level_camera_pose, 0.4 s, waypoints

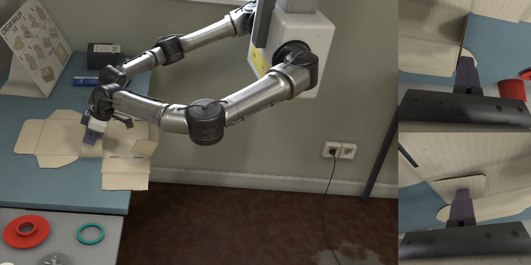R -284 939 1397, -34 93 -11, 9 -9 -99, 0. L -266 886 1199, -34 94 -3, 9 0 -100, 0. Base. Camera 965, 5 57 82, 100 -10 0
R429735599466593489509491401000 L434722550466594497509500400000 B500500500

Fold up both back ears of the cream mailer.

R430737599466594489509491401001 L433729558465594502509505401001
